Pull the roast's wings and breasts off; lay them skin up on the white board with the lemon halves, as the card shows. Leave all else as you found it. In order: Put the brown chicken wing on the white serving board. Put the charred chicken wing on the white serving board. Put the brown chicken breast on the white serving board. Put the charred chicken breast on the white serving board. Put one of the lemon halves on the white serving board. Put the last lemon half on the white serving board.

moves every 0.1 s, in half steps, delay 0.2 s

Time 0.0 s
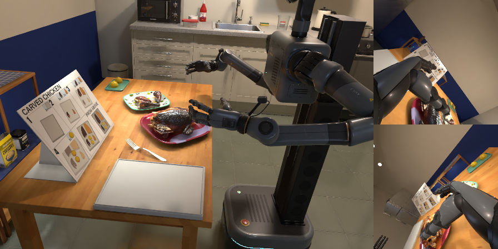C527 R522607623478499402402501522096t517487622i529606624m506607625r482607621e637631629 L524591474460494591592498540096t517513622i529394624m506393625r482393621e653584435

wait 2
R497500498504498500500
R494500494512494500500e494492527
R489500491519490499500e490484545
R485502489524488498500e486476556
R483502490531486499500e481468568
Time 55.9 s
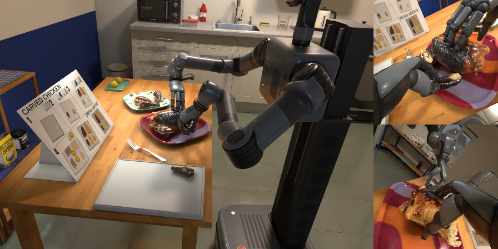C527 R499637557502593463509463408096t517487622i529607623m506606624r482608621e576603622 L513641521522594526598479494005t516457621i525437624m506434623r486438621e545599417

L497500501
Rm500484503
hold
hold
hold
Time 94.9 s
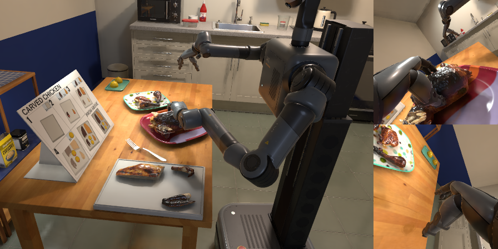C527 R509617655515591538407500538094t517491623i529603625m506603625r482602621e614586632 L498640540484580558530560426066t516496624i527413625m506413624r484412621e560618419

Lt500499500i500500501m500500501r500499500
Lt500501500i500499500m500499500
Lt500501500i500499500m500498500r500498500
Lt500501500i500498499m500498499r500497500
Lt500501500i500498500m500497500r500497500
L501502498498500499500t500501500i500498500
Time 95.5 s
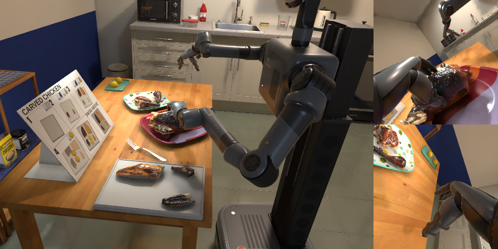C527 R509617655515591538407500538094t517491623i529603625m506603625r482602621e614586632 L498639540484580558530560426072t516499623i527410625m506411625r484411621e560618419

L501502498494500499500
L501500498492500498500
L501500498490500497500
L501500498492500498500
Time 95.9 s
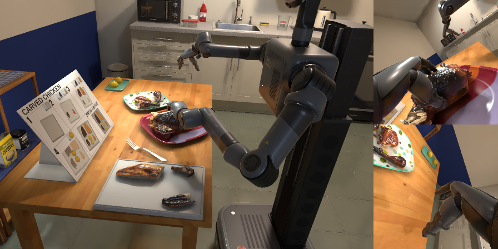C527 R509617655515591538407500538094t517491623i529603625m506603625r482602621e614586632 L498639540485581556530558424075t516500623i528408625m506409625r483408621e560618420

L500500500497500498500
Li500501500
hold
hold
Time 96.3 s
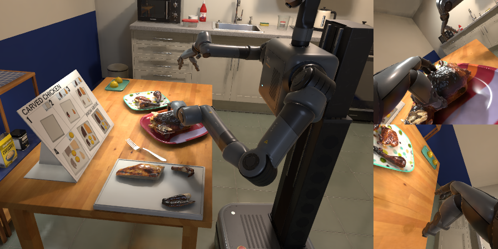C527 R509617655515591538407500538094t517491623i529603625m506603625r482602621e614586632 L498640540486584553532554422076t516500623i528408625m506408625r483408621e559618420

Lt501494500i500499500m500505500r500505500
Lt501489500
Lt501495500m500505500r500500499
Lt500499500i500501500m500500499r500500499
Lt500493500i500505500m500502499r500502500
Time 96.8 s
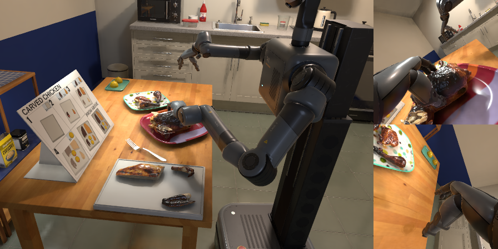C527 R509617655515591538407500538094t517491623i529603625m506603625r482602621e614586632 L498640540486584553531554422070t517495623i528407625m506411625r483410620e559618420

Lt501482499i499511500m500506499r500504501
Lt502471497i499516500m500510499r500506501
Lt502470496i499515500m500510499
Lt502468495i499517500m500512499
Lr500505500
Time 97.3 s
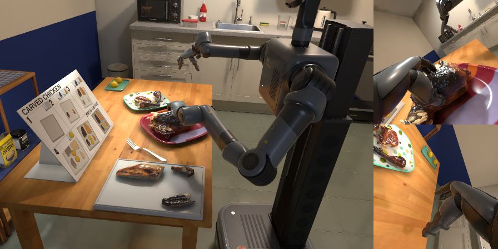C527 R509617655515591538407500538094t517491623i529603625m506603625r482602621e614586632 L498640540486584553531554422065t517493623i527411625m506412624r484412621e559618420

Lt502468495
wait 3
Lt502467495
L500500500500500500500
hold
L498498499502500501500
hold
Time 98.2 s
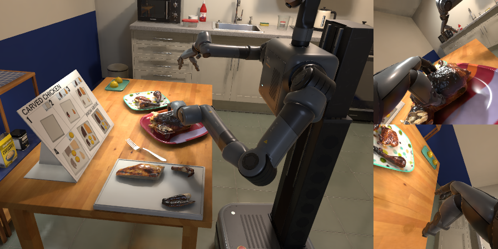C527 R509617655515591538407500538094t517491623i529603625m506603625r482602621e614586632 L499640540486584552532553421064t516493624i527412625m506413624r484412621e559618420

hold
hold
hold
L500498500
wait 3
L501500498
L500500496500500500500
L501500494
L501502494498500499500
hold
